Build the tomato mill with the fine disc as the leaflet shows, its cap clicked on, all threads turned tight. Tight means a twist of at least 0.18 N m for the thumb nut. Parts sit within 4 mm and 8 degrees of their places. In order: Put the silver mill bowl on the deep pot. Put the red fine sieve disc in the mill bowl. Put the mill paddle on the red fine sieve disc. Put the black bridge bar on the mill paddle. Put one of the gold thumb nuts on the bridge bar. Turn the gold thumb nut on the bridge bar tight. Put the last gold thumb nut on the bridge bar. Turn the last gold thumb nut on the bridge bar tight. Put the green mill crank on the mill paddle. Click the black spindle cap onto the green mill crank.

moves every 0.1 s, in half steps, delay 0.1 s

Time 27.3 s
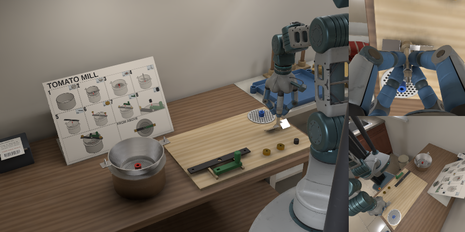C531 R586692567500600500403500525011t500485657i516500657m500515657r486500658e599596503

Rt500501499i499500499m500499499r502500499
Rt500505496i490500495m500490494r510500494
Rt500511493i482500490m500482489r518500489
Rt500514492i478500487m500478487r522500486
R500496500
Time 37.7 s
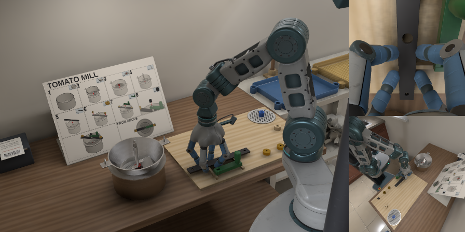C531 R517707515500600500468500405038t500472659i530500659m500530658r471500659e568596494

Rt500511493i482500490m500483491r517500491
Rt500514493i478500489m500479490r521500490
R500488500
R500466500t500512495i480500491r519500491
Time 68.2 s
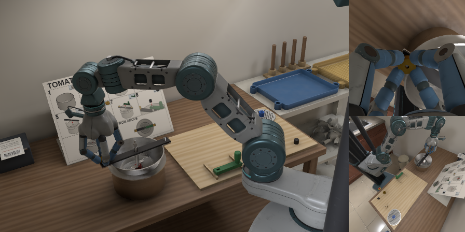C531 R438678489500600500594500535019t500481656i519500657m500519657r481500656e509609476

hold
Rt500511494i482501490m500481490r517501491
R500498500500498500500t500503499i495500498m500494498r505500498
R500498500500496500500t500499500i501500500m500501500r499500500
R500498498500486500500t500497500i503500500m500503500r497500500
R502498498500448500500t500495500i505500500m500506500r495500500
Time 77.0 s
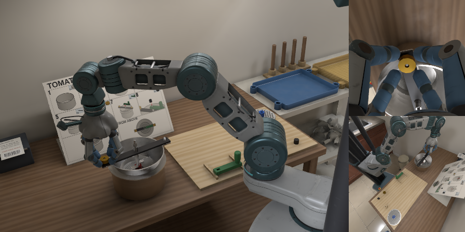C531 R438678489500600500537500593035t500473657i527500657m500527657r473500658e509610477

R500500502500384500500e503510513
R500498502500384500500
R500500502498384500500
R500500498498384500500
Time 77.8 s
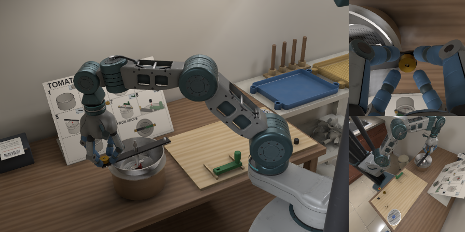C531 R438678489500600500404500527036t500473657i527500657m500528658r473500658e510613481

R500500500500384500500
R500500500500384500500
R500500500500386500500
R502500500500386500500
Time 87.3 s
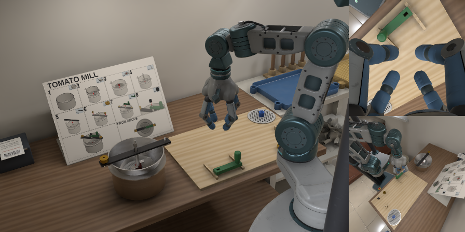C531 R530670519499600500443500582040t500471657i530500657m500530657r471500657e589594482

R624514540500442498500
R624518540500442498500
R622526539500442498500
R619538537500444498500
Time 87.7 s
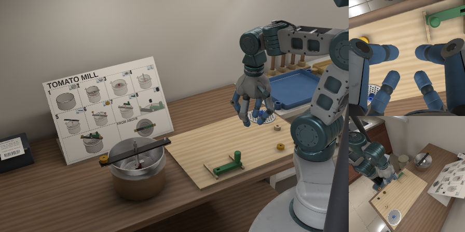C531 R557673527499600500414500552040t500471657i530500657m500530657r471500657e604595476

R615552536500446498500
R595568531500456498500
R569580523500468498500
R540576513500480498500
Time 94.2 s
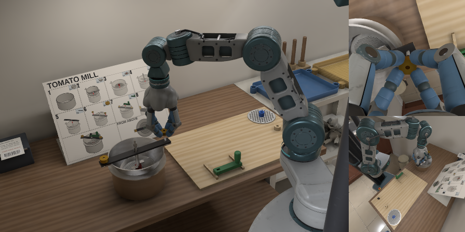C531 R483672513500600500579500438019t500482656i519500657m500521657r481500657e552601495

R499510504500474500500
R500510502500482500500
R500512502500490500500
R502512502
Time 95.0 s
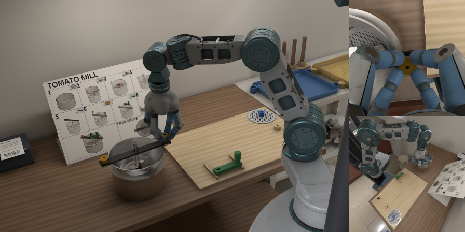C531 R483676514500600500590500456019t500482656i519500657m500521657r481500657e552602496

R500504500
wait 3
R500502500
hold
R500504500
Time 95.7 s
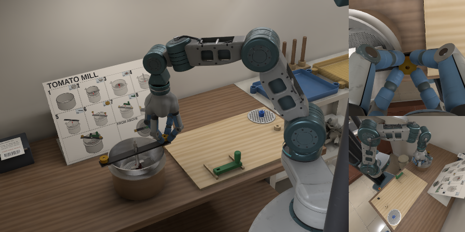C531 R483678514500600500589500455019t500482656i519500657m500521656r481500657e552602496

hold
R500500500t500512494i479501488r521501488
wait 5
R500500502500528500500
R500500502500558500500t500514493i476501486m500476486r524501486
R500500500500586500500i475501485r525501485
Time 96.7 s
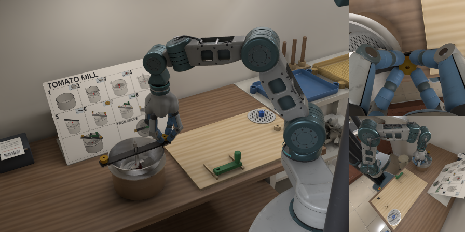C531 R483678514500600500583500444019t500482656i519500657m500521656r481500657e552602496

R500500500500604500500i475501485m500475485r525501485
R500500500500614500500i475501485m500475486r525501485
R500500500500616500500
R498500500500616500500
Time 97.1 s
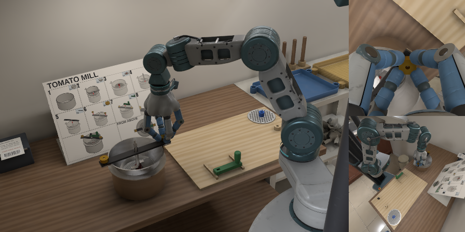C531 R483678514500600500523500403019t500482657i519500657m500520656r481500656e552601496

R498500500500616500500
R498500500500616500500
R498500500500616500500
R500500500500616500500e500502502
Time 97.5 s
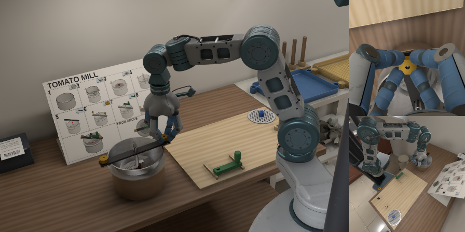C531 R483678514500600500443500418019t500482657i519500657m500520656r481500656e551600495

R498500500500616500500
R498500500500616500500
R498500500500618500500
R498500500500618500500
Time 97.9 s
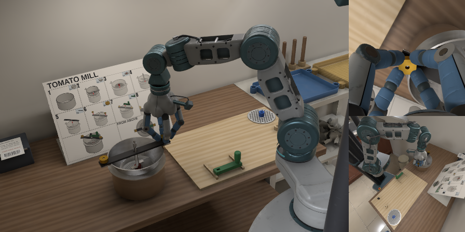C531 R483678514500600500401500487019t500482657i519500657m500520656r481500656e551600495

R498500500500616502500
R498500502500616500500
R498500502500616500500
R500500500500616500500
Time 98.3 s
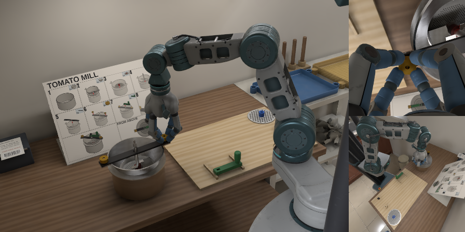C531 R483678514500600500424500565019t500482657i519500657m500520656r481500656e550599494

R500500500502616500500e502502500
R500500500500616500500
R500500500500616500500
R500500500500616500500
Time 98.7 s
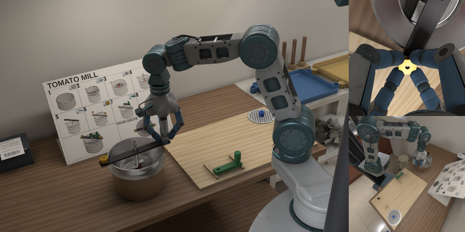C531 R482678514500600500497500600019t500482657i519500657m500520656r481500656e550599494

R502500500500618500500
R502500500500616500500
R502500500500616500500
R500500500502616500500
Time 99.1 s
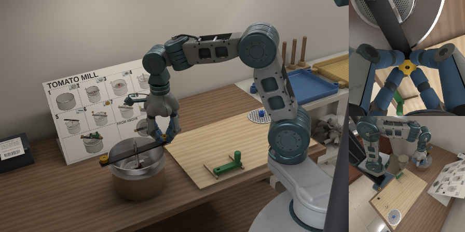C531 R483678514500600500572500569019t500482657i519500657m500520656r481500656e550597493

R500500500500614500500
R500500500500602500500
R500500500500582500500
R500500500500548500500
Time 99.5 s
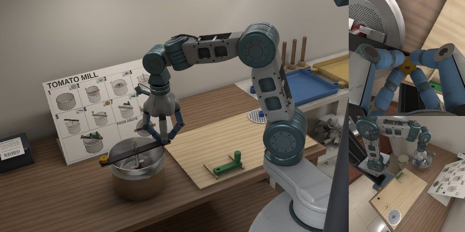C531 R482678514500600500600500499019t500482657i519500657m500520656r481500656e549596491

hold
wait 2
Rt500507497i487500494m500487494r513500494
Rt500499500i499500500m500499500r499500500
R500500500500496500500t500498500i502500500m500502500r498500500
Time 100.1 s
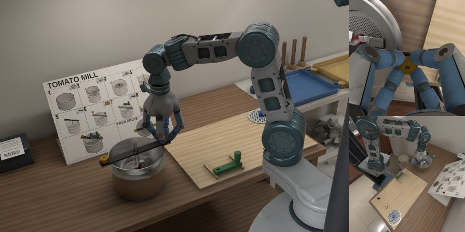C531 R482678514500600500599500486020t500482657i519500657m500521657r480500657e549596491

R500500500500486500500t500496500i504500500m500504500r496500500
R500500500500448500500t500494500i506500500m500506500r495500500
R500500500500408500500t500494500i506500500m500506500r495500500
R502500500500386500500i504500500m500502500e506506511
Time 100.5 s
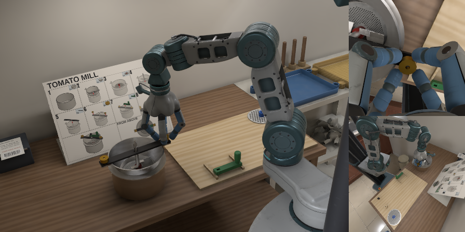C531 R482678514500600500599500511031t500476657i525500657m500526657r476500657e549596491

R500498500500382500500
R502498500500382500500
R500498500500382500500
R500500500500382500500
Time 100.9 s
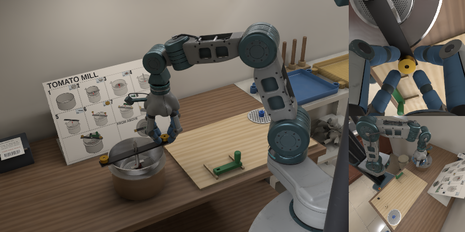C531 R483678514500600500558500582034t500473657i527500657m500527657r473500657e550597493

R500500500500382500500
R500500500500382500500
R500498500500382500500
R500500500500382500500
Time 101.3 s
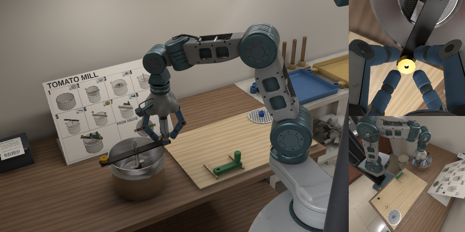C531 R483678514500600500477500597034t500473657i527500657m500527657r473500657e550598493

R500500500500382500500
R500500500500382500500e502508509
R500500500500382500500
R502500500500382500500
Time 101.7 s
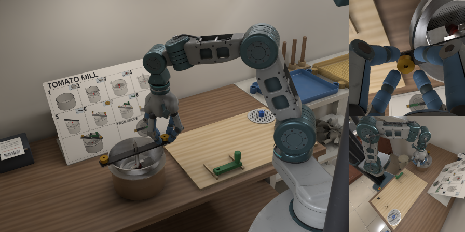C531 R483678514500600500411500547034t500473657i527500657m500527657r473500657e551599494

R498500500500382500500
R498500500500382498500
R500500500500382500500
R500500500500382500500
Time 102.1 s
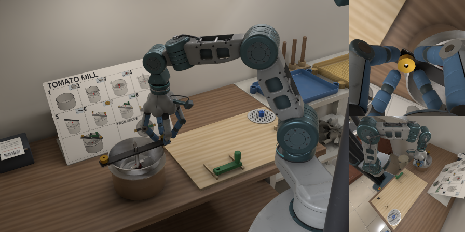C531 R482678514500600500407500464034t500473657i527500657m500527657r473500657e551599495

R500500500500382500500
R500500500500382500500
R500500500500382500500
R502500500500382500500
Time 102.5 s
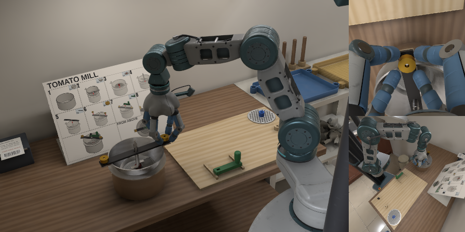C531 R482678514500600500465500406034t500473657i527500657m500527657r473500657e551600495

R500500500500382500500
R500500500500382500500e503508503
R500500500500382500500
R502500500500382502500
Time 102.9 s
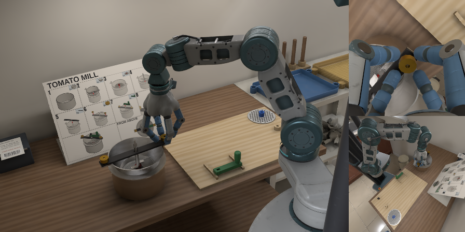C531 R483678514501600500548499412034t500473657i527500657m500527657r473500657e551601496

R500498500500390502500
R500498500500430500500
R500500500500472500500
hold
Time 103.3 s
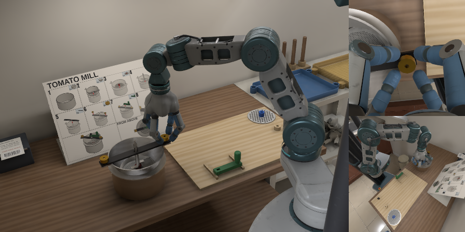C531 R483677514500600500590500457034t500473657i527500657m500527657r473500657e552601496

R500500500
hold
Rt500504500i495500500m500497500r504500500
hold
Ri495500500m500496500
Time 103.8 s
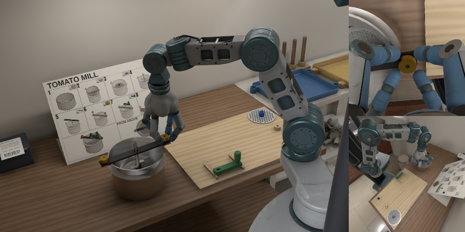C531 R483678514500600500591500458033t500474657i526500657m500526657r474500657e552601496

Rt500504500i495500500m500497500r504500500
Ri495500500m500496501
Rt500504501i501500500r504500501
Rt500502499i494500497m500496498r504500498
Rt500509495i484500492m500486493r514500493
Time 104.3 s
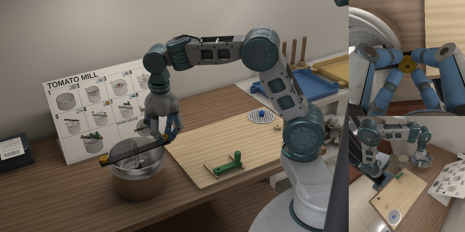C531 R483677514500600500591500458024t500479658i522500658m500522658r479500658e552601496

Rt500514491i475500486m500478487r522500487
Rt500511494i480500490m500482491r517500491
R500500500502524500500m500483491
R500498500502570500500
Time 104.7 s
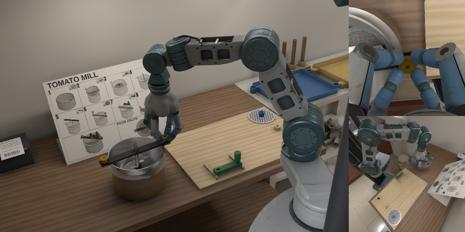C531 R483678514500600500590500456021t500481656i520500657m500521657r480500656e552602496

R500498500500604500500
R500498500500614500500t500511495i478500489m500480490r519500490
R500498500500616500500t500513493i476500487m500478487r521500488
R500500500500616500500t500515492i473500485m500475486r524500486e502502500
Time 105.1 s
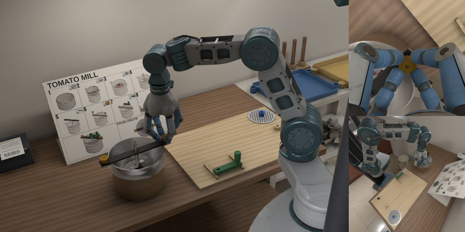C531 R483678514500600500539500408021t500481656i520500657m500521657r480500656e551601496

R500500500500616500500
R500498498500616500500r523500487
R500498500500618500500i474500485
R500498500500616500500
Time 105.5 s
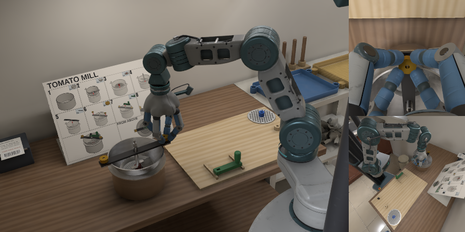C531 R483678514500600500458500409020t500481656i520500657m500520656r481500656e551601496

R500498500500616500500
R500500500500616500500
R500498500500618500500
R500498500500618500500e500500502
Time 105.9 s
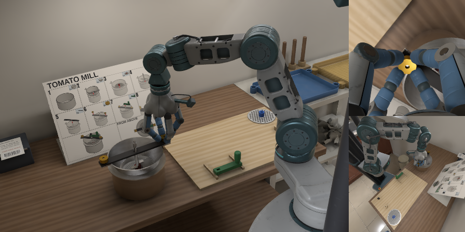C531 R483678514500600500404500471020t500481656i520500657m500520656r481500656e551599495

R498500500500616500500
R500500500500616500500
R498498500500616500500
R500498500500616500500
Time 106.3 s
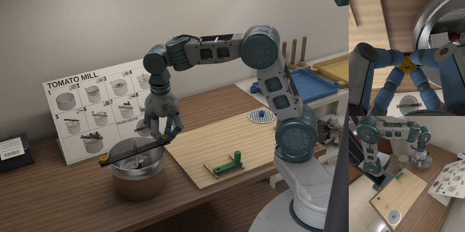C531 R483678514500600500415500552020t500481656i520500657m500520656r481500656e551599495

R500498500500616500500
R500500500500616500500
R500498500500616500500
R500498500500616500500e498500500
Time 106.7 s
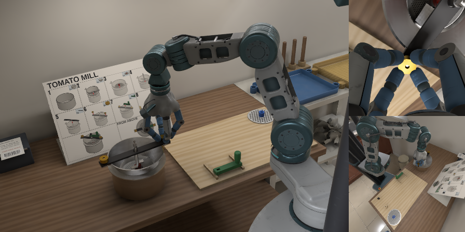C531 R483678514500600500481500598020t500481656i520500657m500520656r481500656e550598494

R500498500500616500500
R500498500500618500500
R500500500500618500500
R500498500500616500500
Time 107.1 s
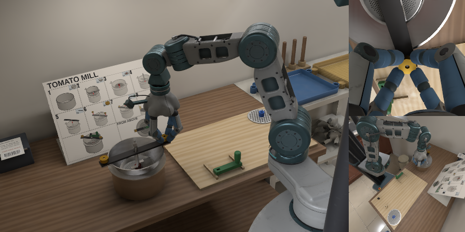C531 R483678514500600500561500580020t500481656i520500657m500520656r481500656e550598493

R500498500500616500500
R500498500500616500500
R500498500500592500500t500514493m501476485r523500486e500500498
R500498500500546500500
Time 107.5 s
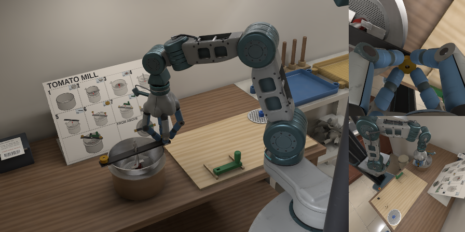C531 R482678514500600500599500510020t500481656i520500657m500520656r481500656e549597491

R502498500500512500500
Rt500512495i477500488m501479489r520500489
R500498500500500500500t500509496i482500491m501483491r516500492
R500498500t500507497i486500493m501487494r512500494
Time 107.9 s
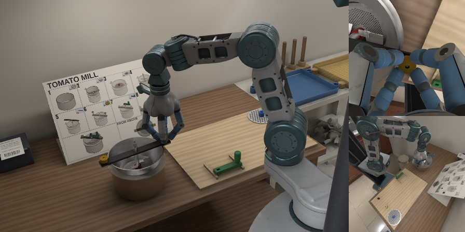C531 R483678514500600500600500498021t500481656i520500657m500520656r481500656e549597492

Rt500503499i495500498m500495498r504500498
R500498500500498500500t500499500i501500500m500501500r499500500
R500500500500496500500t500497500i503500500m500503500r497500500
R502500500500486500500t500496499i504500499m500504499r496500499
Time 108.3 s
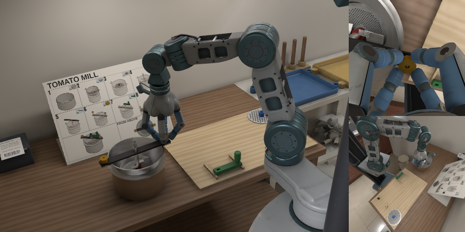C531 R482678514500600500600500499024t500479657i522500658m500523657r479500657e549597492

R502500500500450500500
R500500500500410500500t500497500i504500500m500501500r497500500
R500500498500388500500t500497501m500501501r497500501
R500500500500384500500m500502501
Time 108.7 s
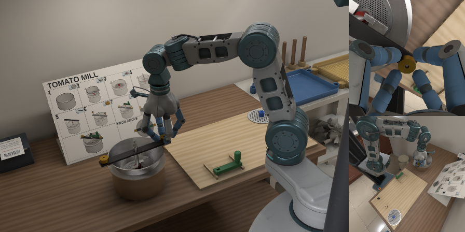C531 R482678514500600500591500542031t500475656i526500657m500526656r475500656e550597492

R500500500500384500500t500498501r498500501
R500500500500384500500
R500500500500384500500
R500500500500384500500t500499500
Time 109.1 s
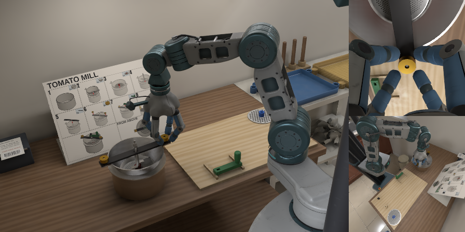C531 R483678514500600500529500596035t500473657i527500657m500527657r473500657e550598493

R500500500500384500500
R500500500500386500500e502508509
R500498500500386500500
R502500500500384498500
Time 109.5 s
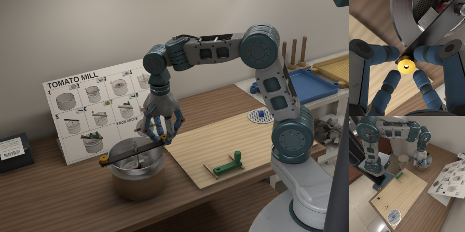C531 R483678514500600500449500586036t500472657i527500657m500527657r473500657e551598494

R500500500500384498500
R500500500500384500500
R500500500500384500500
R500500500500384500500
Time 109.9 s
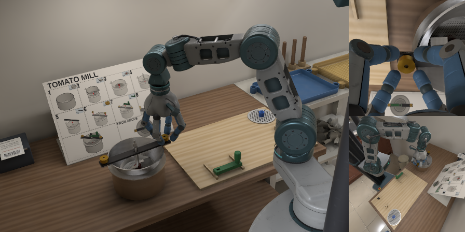C531 R483678514500600500402500520036t500472657i527500657m500527657r473500657e551599494

R498500500500384500500
R500500500500386500500
R502500500500386500500
R500500500500384500500
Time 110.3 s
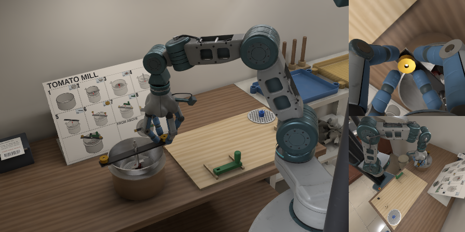C531 R483678514500600500419500441036t500472657i527500657m500527657r473500657e551600495

R500500500500384500500
R500500500500384500500e501506504
R500500500500384500500
R500498500500384500500
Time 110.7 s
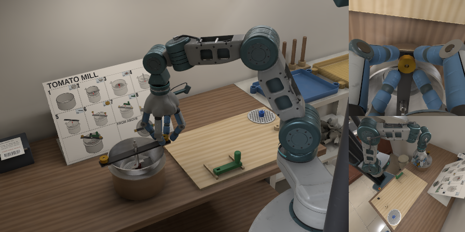C531 R483678514500600500489500401036t500472657i527500657m500527657r473500657e551600496

R500500498500384500500
R500500500500386500500
R500500502500386500500
R500500500500392500500
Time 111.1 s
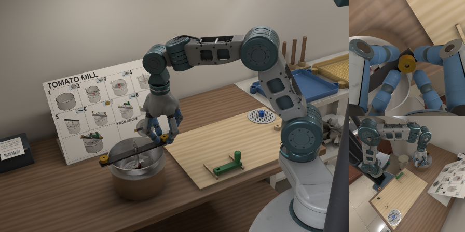C531 R483678514500600500566499425036t500472657i527500657m500527657r473500657e551601496

R500500498500430502500
R500500500500472502500
hold
R500500500
